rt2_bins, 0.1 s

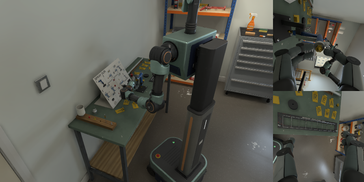R 509 -390 264, 48 -16 -86, 46 -79 40, 126, tips 0 -75 146, 12 74 147, -12 74 147. L 466 66 164, 40 -92 -3, 13 2 99, 23, tips 0 21 129, 12 -19 131, -12 -19 131. Base. Camera -547 962 979, 62 -54 -57, -67 -74 -3

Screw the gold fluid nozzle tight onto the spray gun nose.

0 128 128 128 128 128 128 0 128 128 128 128 128 128 128 128 128 128 128 129 112 166 126 224 128 126 128 128 130 128 128 130 128 128 128 128
